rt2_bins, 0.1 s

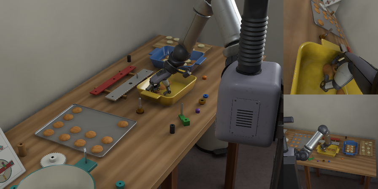R 400 -341 10, 0 0 -100, 90 45 0, 24, tips 13 13 90, 14 63 90, 6 37 56, -8 35 50. Base. Camera 17 1021 822, 27 -83 -49, -95 -30 -3

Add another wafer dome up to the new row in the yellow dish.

0 128 129 139 128 128 128 176 128 128 128 128 128 128 128 127 129 128 128 130 128 128 128
